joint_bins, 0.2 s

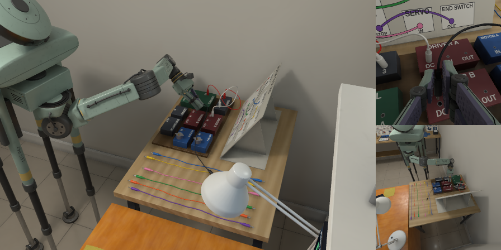R joints -37 112 -109 89 -110 103 123, 531 536 93, 79 -5 -62, -5 -100 2, 11. Torso joints 582. Base. Camera 1243 -664 1059, -43 66 -61, 84 54 0

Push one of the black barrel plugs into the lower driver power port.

128 126 127 131 127 128 131 12 128 128 128 128
